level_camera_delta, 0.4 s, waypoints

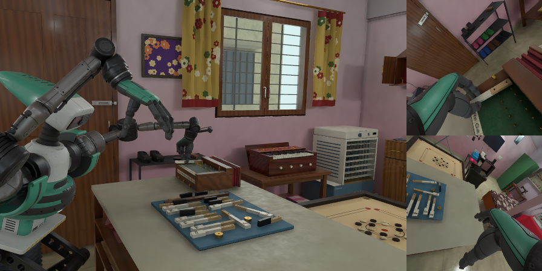R -143 108 815, 0 100 0, 100 0 -6, 96, tips 15 -12 123, 21 106 124, 4 106 125, -13 107 122, -28 104 102. L -84 363 1708, -4 100 -5, 46 -2 -89, 10, tips 15 -33 124, 24 -58 126, 6 -59 125, -10 -41 60, -22 -41 54. Base. Camera 466, 0 13 99, 100 -2 0

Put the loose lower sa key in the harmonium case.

R500500500 L499499500500502501503t500502500i500498500m500498500r500500500l500500500 B500500500
